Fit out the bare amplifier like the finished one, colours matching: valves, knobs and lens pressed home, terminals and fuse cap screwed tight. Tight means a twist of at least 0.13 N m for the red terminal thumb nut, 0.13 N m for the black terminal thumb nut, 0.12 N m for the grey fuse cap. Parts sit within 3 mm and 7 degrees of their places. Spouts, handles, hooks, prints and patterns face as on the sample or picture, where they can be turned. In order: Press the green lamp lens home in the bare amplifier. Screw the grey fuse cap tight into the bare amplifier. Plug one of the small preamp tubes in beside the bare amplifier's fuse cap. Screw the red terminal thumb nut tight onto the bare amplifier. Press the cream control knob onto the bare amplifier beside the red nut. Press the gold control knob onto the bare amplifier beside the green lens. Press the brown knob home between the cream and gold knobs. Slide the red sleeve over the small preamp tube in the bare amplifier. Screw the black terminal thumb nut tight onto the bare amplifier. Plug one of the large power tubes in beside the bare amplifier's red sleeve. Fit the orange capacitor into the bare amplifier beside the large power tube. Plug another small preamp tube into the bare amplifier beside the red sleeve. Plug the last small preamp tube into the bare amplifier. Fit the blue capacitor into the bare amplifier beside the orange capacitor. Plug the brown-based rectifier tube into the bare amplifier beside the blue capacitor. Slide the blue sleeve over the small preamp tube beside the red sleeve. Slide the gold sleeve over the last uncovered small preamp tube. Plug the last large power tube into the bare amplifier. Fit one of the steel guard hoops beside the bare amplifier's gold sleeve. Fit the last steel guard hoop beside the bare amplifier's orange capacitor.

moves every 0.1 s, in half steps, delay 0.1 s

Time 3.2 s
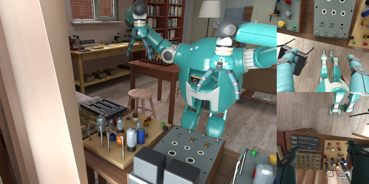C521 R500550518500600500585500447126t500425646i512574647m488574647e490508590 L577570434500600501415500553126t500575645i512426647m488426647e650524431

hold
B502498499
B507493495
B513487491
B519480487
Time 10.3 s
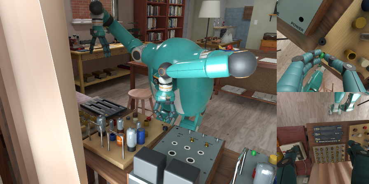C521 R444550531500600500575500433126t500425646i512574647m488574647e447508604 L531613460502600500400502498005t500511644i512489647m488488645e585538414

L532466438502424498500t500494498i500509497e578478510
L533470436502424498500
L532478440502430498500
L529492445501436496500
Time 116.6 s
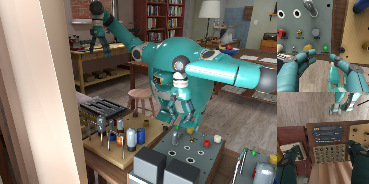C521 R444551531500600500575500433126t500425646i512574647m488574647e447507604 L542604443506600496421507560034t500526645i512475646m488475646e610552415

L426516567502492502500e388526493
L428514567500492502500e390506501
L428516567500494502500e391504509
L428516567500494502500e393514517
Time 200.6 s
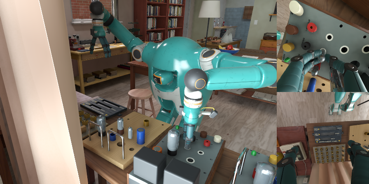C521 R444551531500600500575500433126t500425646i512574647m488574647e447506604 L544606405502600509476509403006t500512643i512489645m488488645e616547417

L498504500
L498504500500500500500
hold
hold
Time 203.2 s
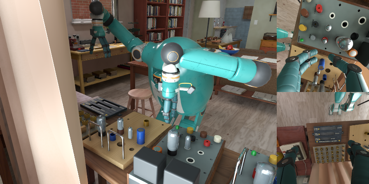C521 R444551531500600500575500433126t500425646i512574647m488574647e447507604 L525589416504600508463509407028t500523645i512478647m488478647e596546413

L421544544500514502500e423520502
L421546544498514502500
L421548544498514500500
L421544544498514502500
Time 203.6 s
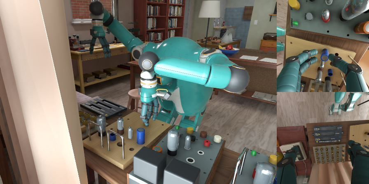C521 R444551531500600501575500433126t500425646i512574647m488574647e447507604 L507598426504600508453509412028t500523645i512478647m488478647e578551413

L427548542500514502500
L444552533500510502500
L463554520498506500500
L483544508
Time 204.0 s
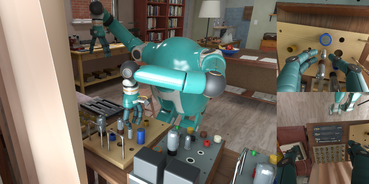C521 R444551531500600500575500433126t500425646i512574647m488574647e447507604 L492609435505600507445508417028t500523645i512478647m488478647e563557417

L497530503500502502500
L500516500
hold
hold
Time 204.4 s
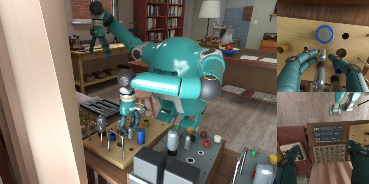C521 R444551531500600500575500433126t500425646i512574647m488574647e447507604 L490616436504600507444508418028t500523645i512478647m488478647e561561418

hold
L502496500t500495500i500505500m500506500
hold
L500496500i500505500
Lt500495500i500505500m500506500
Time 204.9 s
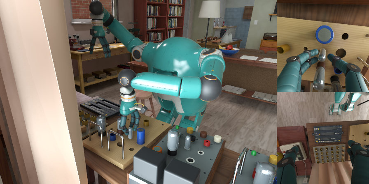C521 R444551531500600500575500433126t500425646i512574647m488574647e447507604 L490615436504600506444508418021t500520645i512481647m488481647e561561418

Lt500495500i500505500m500506500
Li500505500m500506500
Lt500495500i500505500m500506500
Lt500494498i500504498m500505498
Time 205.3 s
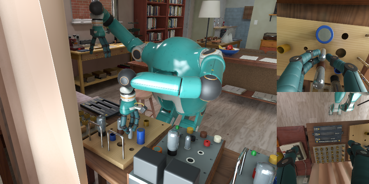C521 R444551531500600500575500433126t500425646i512574647m488574647e447507604 L490615436504600506444508418012t500515646i512486647m488487647e561561418

Lt500482491i500514494m500514493
Lt500471482i500523488m500523487
Lt500468480i500525487m500525486
L500498500i500525487m500525487
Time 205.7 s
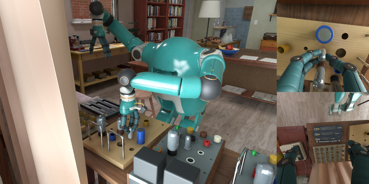C521 R444551531500600500575500433126t500425646i512574647m488574647e447507604 L490615436504600506444508418007t500513645i512488646m488489646e561561418

L500490500
L502474500t500471482
L505452497
L511432494
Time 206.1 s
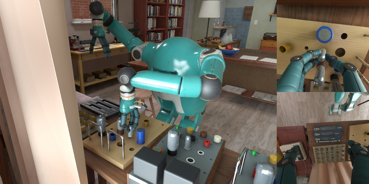C521 R444551531500600500575500433126t500425646i512574647m488574647e447507604 L490611436504600506444508418006t500512644i512488646m488489646e561558418

L524416487
L539412479500502498500e533440491
L554422468e550438487
L569438461500502500500e566450486
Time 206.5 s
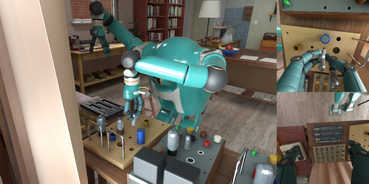C521 R444551531500600500575500433126t500425646i512574647m488574647e447506604 L495595433504600506443507418006t500512644i512488646m488489646e565550417

L580458454502504500500e585454488
L586464451e591458493
L589480450500502500500
L589488448500504498500
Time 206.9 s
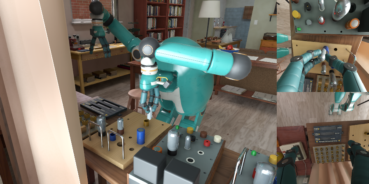C521 R444551531500600500575500433126t500425646i512574647m488574647e447507604 L512584423504600506442507419006t500512644i512488646m488489646e583539414

L591496446500504498500
L591502448
L589510450500504500500
L587518449
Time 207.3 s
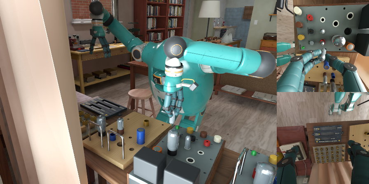C521 R444551531500600500575500433126t500425646i512574647m488574647e447507604 L534583410504600506440507421006t500512644i512488646m488489646e607538416

L584534451500502498500
L575550457500502498500
L554564468
L534566478500502500500
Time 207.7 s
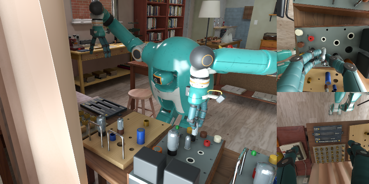C521 R444551531500600500575500433126t500425646i512574647m488574647e447507604 L550590401505600506438508422006t500512644i512488646m488489646e619538419

L516552490
L505532497
L500514498
L498504500
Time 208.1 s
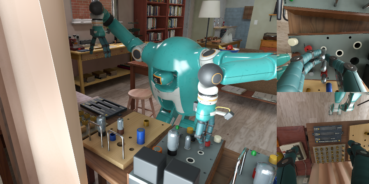C521 R444551531500600500575500433126t500425646i512574647m488574647e447506604 L555602398505600506437508422006t500512644i512488646m488489646e622540420

hold
L500500500
hold
L500502500502500498500
L500504498503500497500
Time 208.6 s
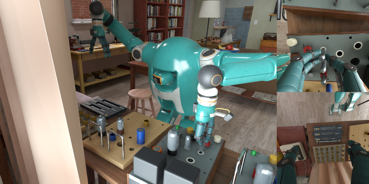C521 R444551531500600500575500433126t500425646i512574647m488574647e447506604 L554602398505600506437508422006t500512644i512488646m488489646e622540420

L498508498
L500510500
L500510500
L500510500t500471483i500526487
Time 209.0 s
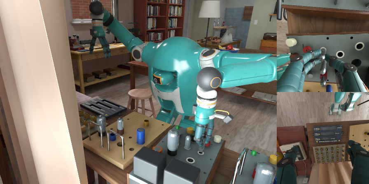C521 R444551531500600500575500433126t500425646i512574647m488574647e447506604 L554604398506600508437510423006t500512644i512488646m488489646e621541420

L500512500
L500512500
L500512500
L500516500
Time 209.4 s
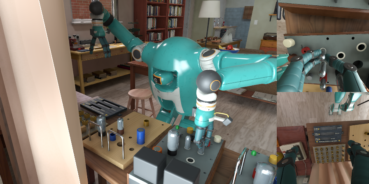C521 R444551531500600500575500433126t500425646i512574647m488574647e447506604 L554606398506600507437509423006t500512644i512488646m488489646e621542419

L500520500
L502524500
L500526500t500471482i500525488
L500530500
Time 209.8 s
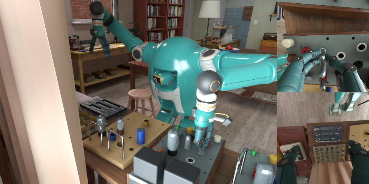C521 R444551531500600500575500433126t500425646i512574647m488574647e447506604 L554606398505600507438509422006t500511644i512488646m488489646e621542419

L500536500
L500502498
hold
hold
L500504500
